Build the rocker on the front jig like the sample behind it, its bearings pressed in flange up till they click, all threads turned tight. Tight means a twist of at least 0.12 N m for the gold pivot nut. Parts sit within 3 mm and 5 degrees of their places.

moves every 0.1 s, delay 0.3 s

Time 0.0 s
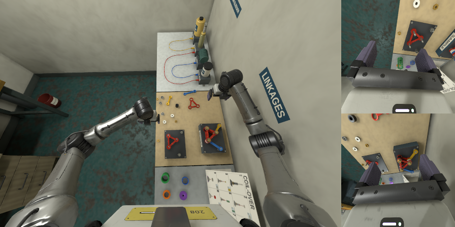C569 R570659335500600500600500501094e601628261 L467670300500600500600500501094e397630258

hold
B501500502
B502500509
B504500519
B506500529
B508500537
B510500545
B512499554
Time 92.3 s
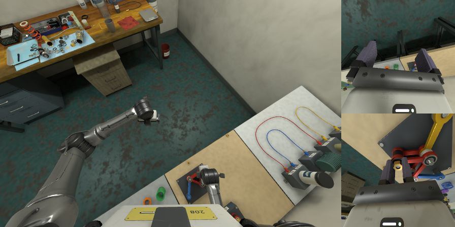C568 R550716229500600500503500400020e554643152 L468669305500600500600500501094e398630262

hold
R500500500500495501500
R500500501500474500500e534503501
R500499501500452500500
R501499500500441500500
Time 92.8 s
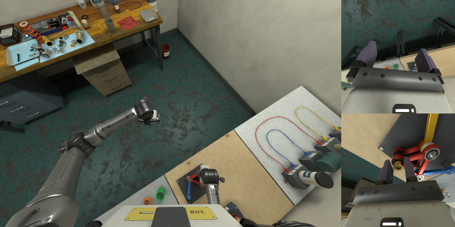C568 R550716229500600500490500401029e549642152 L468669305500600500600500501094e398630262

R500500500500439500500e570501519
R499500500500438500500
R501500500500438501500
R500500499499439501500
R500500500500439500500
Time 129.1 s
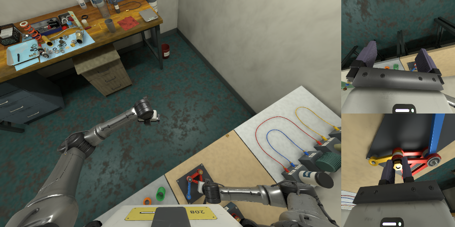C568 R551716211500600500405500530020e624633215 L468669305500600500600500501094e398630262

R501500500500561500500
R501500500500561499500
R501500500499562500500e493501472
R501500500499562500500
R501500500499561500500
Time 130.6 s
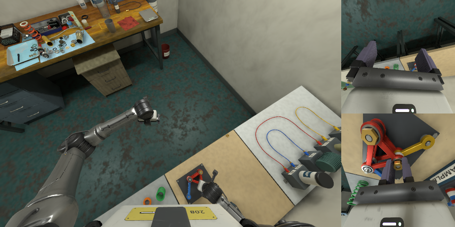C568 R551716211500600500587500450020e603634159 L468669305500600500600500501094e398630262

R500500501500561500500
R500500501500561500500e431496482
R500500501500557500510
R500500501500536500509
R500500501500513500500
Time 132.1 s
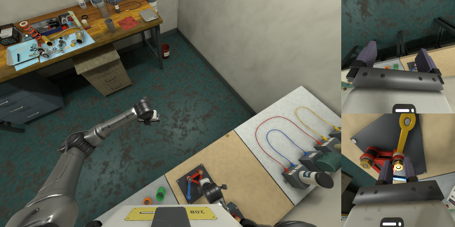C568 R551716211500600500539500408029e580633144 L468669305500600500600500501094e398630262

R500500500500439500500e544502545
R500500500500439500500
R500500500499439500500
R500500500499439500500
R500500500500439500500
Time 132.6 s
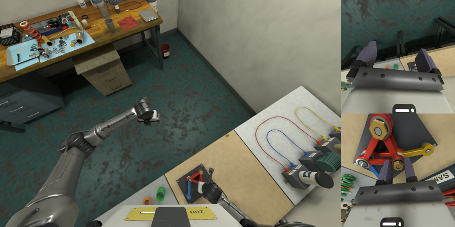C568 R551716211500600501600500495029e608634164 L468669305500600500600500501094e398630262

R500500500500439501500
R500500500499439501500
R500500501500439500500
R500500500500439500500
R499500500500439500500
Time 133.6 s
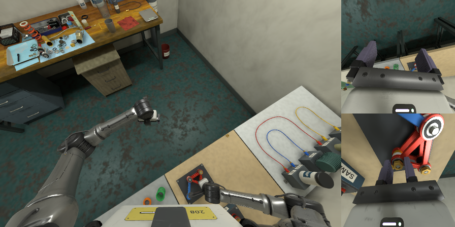C568 R551716211500600500442500581029e624634203 L468669305500600500600500501094e398630262

R500500500500439500500
R499500501500439500500
R499500500499439500500
R500499500499439500500
R500500500500443500486
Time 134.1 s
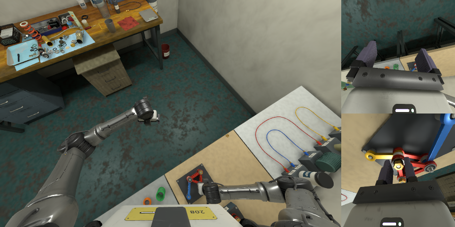C568 R551717211500600501401500483029e624633219 L468669305500600500600500501094e398630262

R500500500500464500500
R500500500500486500500
hold
hold
hold
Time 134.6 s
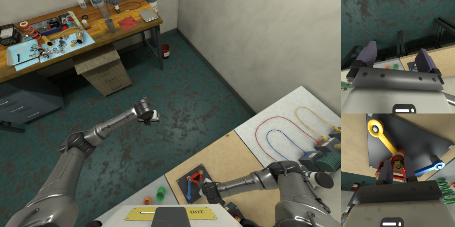C568 R551716211500600500451500413029e620633234 L468669305500600500600500501094e398630262

hold
hold
hold
hold
R500500501500500500492
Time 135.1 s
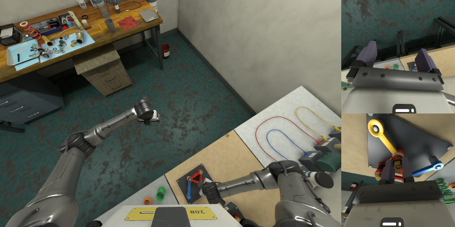C568 R551716211500600500451500413021e620633235 L468669305500600500600500501094e398630262

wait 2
R500500500500525500500
R500500500500550500500
R500500501500561500500
R500500501500561500500
R500500501500562500500
R500500501500562500500
R500500501500561500500
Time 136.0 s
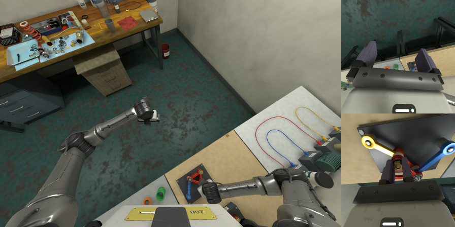C568 R551716211500600500412500453020e622633225 L468669305500600500600500501094e398630262

R501500501500561500500
R501500501500561500500
R501500501500561500500
R501500501499562500500
R501500501499562500500e496501473
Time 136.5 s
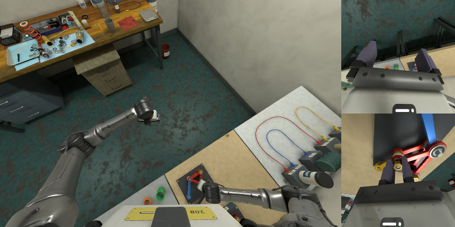C568 R551716211500600500420500559020e624634209 L468669305500600500600500501094e398630262

R501500501500561500500
R501500500500561500500
R501500500499561500500
R501500500499561500500
R501500500499561500500
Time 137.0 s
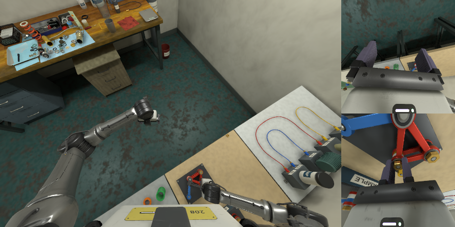C568 R551716211500600500519500598020e622634193 L468669305500600500600500501094e398630262

R501500500499562500500
R500500500500561500500
R500500500500561500500e470499460
R500500500500562500500
R500500500500562500500
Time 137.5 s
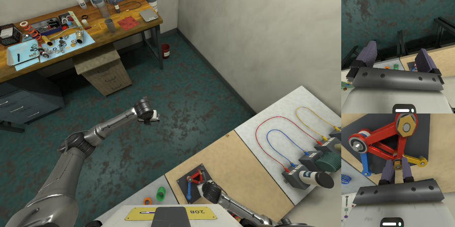C568 R551716211500600500597500526020e614634173 L468669305500600500600500501094e398630262

R500500500500561500500
R500500500500561500500e446498465
R500500501500561500500
R500500501500560500500
R500500501500556500500e436497482
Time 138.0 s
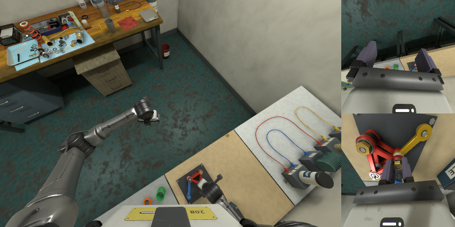C568 R551717211500600500565500424020e593633151 L468669305500600500600500501094e398630262

R500500501500551500500
R500500501500541500500
R500500501500529500500
R500500501500516501500
Re496500501
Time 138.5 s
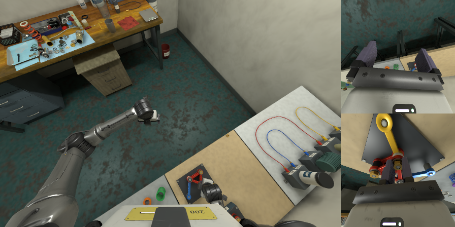C568 R551717211500600500467500406020e561632139 L468669305500600500600500501094e398630262

R500500501500503500500
hold
hold
R500500501501501500511
hold
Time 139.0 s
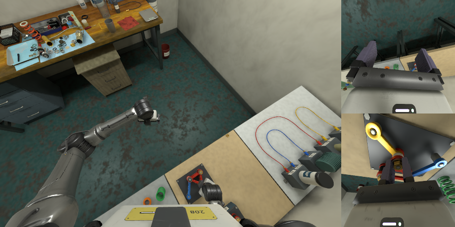C568 R551717210500600500443500418021e551631139 L468669305500600500600500501094e398630262

hold
hold
hold
hold
hold
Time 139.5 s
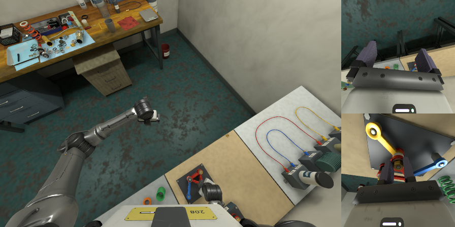C568 R551717211500600500443500418030e551631139 L468669305500600500600500501094e398630262

hold
R502489503500498500500
R507479509500495500507
R518481524500487500500e531512510
R529491538500478500500e550525525
R537498549500472500500e561530538
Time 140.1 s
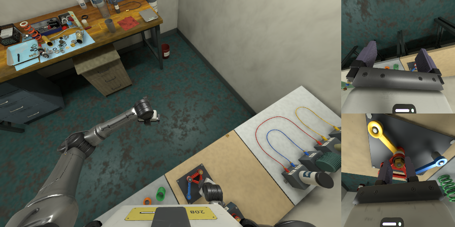C568 R552714212500600500444500417032e551631139 L468669305500600500600500501094e398630262

R539503551500470500500e562527546
R539505552500470500500e561521551
R539505552500469500500
R539505552500469500500
R539505551500470500500
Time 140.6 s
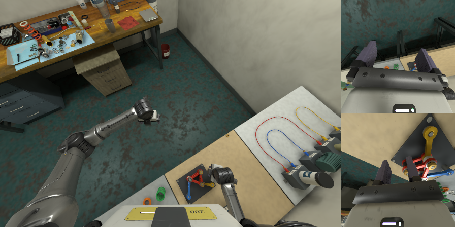C568 R568711233500600500485500401039e576641153 L468669305500600500600500501094e398630262

R539505551500470500500
R539505551500470500500
R539505552500470500500
R539505551500470500500
R538505550501470500500
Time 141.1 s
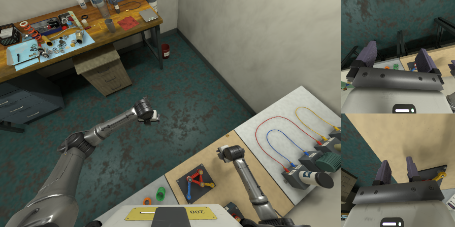C568 R589714261500600500540500408039e603645181 L468669305500600500600500501094e398630262

R536505548501471500500
R530507540500476500500
R524510531500482500500
R514512518500489500500
R506512508501494500500
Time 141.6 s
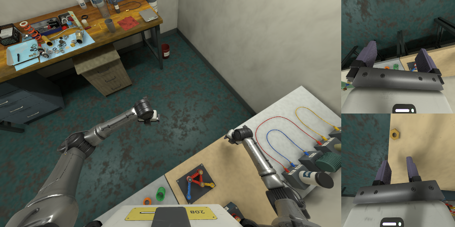C568 R609717287500600500581500441039e615642209 L468669305500600500600500501094e398630262

hold
hold
R500500500
hold
hold
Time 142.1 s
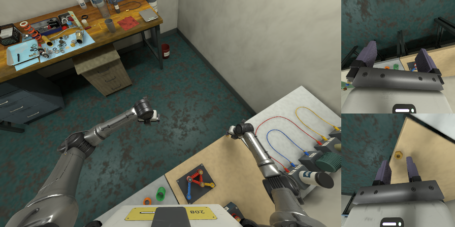C568 R614721294500600500589500454039e615641219 L468669305500600500600500501094e398630262

hold
R500507500
R500516500
R499521500500499500500
R499521500500499500476
R500516499
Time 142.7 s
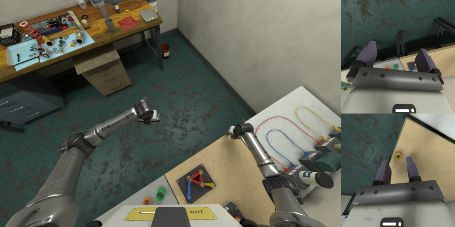C568 R614723294500600500589500454039e614642220 L468669305500600500600500501094e398630262

R501510500
R501505500
hold
hold
hold
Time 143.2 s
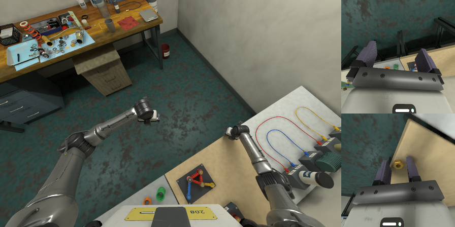C568 R614732294500600500589500454035e610644223 L468669305500600500600500501094e398630262

R497488497500497500500
R493476493500490500492
R483470483500474500500
R470473473499458500500
R462481465499448500500
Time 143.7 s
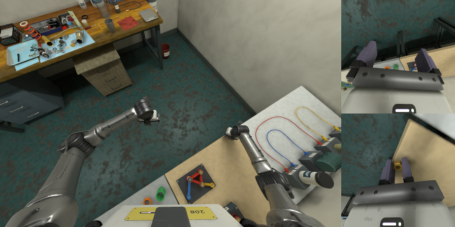C568 R613730293500600500590501456020e610644222 L468669305500600500600500501094e398630262

R459488463500444500500
R459492462500443501500
R459494462499443501500
R459495463500443500500
R459495463500443500500
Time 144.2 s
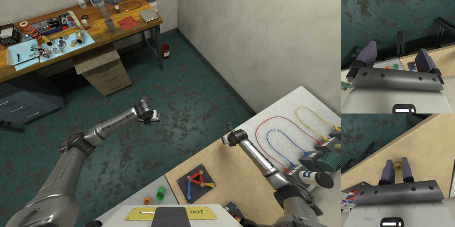C568 R599718279501600500596499528020e622635210 L468669305500600500600500501094e398630262

R460494463500443500500
R460493464500444500500
R460493464499444500500
R459494463499444500500
R460494463500444501500
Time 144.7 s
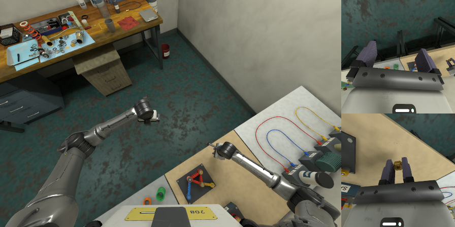C568 R577715260500600500524499597020e628630209 L468669305500600500600500501094e398630262

R460494463500444501500
R460494463500443500500
R460494464500443500500
R461494464500445500500
R463495466500448500500
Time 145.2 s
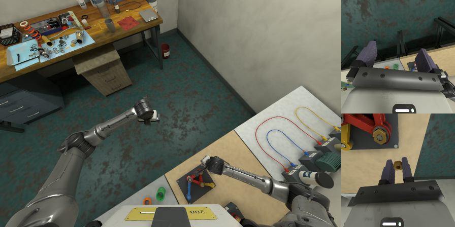C568 R556712240500600500429500571020e626632213 L468669305500600500600500501094e398630262

R468498471499455500500
R474501477499464500500
R483504485500476500500
R491506491500486500500
R497505497
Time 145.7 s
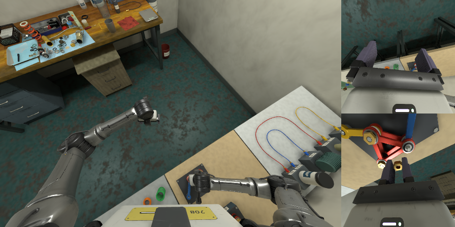C568 R536709222500600500402500482020e615641220 L468669305500600500600500501094e398630262

R499502500
R500500500500500500500
hold
hold
hold
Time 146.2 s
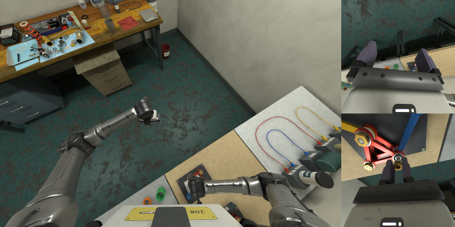C568 R531711218500600500409500458020e610644222 L468669305500600500600500501094e398630262

R500505500
R501509500
R500510500
R500508500
R500505500
R501502500
hold
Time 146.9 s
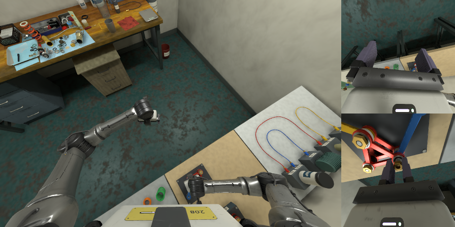C568 R532714218500600500409500458020e610644222 L468669305500600500600500501094e398630262

hold
R501500500500523500500
R501500500500547500500
R501500500500557500500
R501500500500558500500
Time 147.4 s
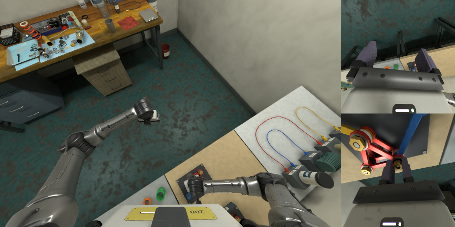C568 R531715218500600500408500461020e609645222 L468669305500600500600500501094e398630262

R500500500500558500500
R500500500500557500500
R501500500500557500500
R501500500500557500500
R501500500500557500500e485499458
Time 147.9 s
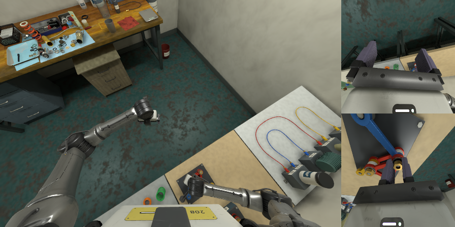C568 R531715218500600500419500559020e609646204 L468669305500600500600500501094e398630262

R501500500500557500500
R501500500500558500500
R501500500500558500500
R501500500500557500500
R501500500500557500500
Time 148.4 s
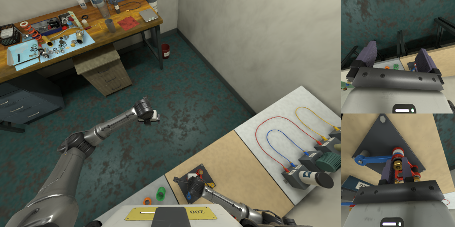C568 R531716218500600500510500599020e602647183 L468669305500600500600500501094e398630262

R501500501500557500500
R501500501500557500500
R501500501500557500500
R501500501500557500500
R501500501500557500500
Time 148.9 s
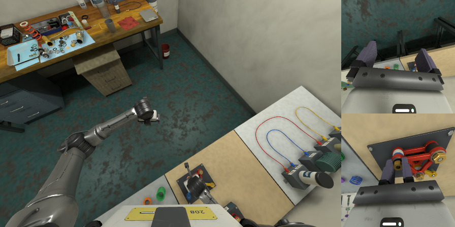C568 R531716218500600500591500541020e586645162 L468669305500600500600500501094e398630262

R501500500500553500510
R501500500500534500509
R501500500500513500500
hold
R499499501500495500500
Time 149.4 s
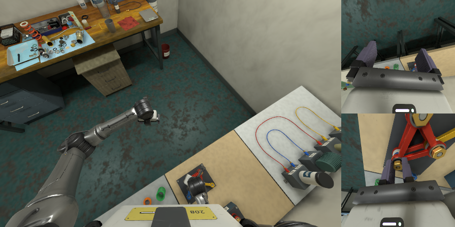C568 R531716218500600500584500446020e558639147 L468669305500600500600500501094e398630262

R498499501500475501500
R499500501500453501500
R501500500500442500500
R500500500500440500500
R500500499500440500500
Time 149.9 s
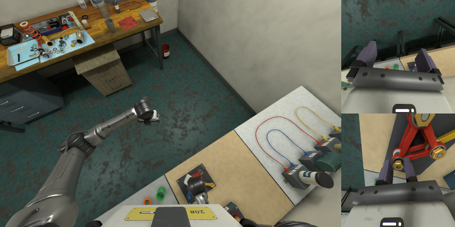C568 R531716218500600500593500462029e558639147 L468669305500600500600500501094e398630262

R500500500500440500500
R500500500500441501500
R500500500500441501500
R501500500500441500500
R500500500500441500500
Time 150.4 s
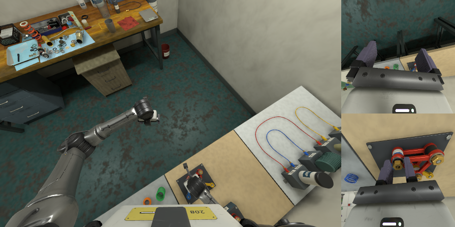C568 R531715218500600500576500565029e587645163 L468669305500600500600500501094e398630262

R499501500500440500500
R500500500500440500500
R500500500499441500500
R500500500499441500500
R500500500500441500500
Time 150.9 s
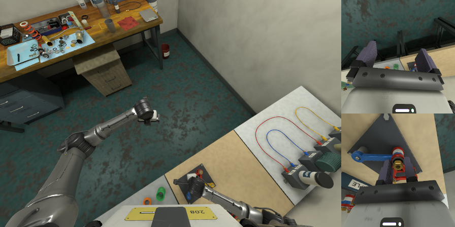C568 R531716218500600501478499597029e603647185 L468669305500600500600500501094e398630262

R500500500500441501500
R500500500500440501500
R500500500500441500500
R499500500500441500500
R499500500500441500500
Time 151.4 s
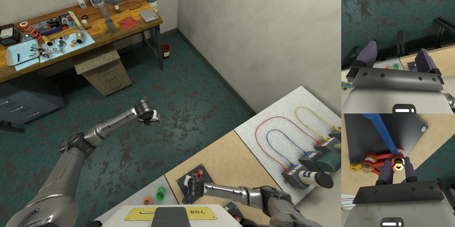C568 R532716218500600500403500525029e609646207 L468669305500600500600500501094e398630262

R500500501500440500500
R500500500499440500500
R500500500499440500500
R500500500500445500486
R500500500500465500500
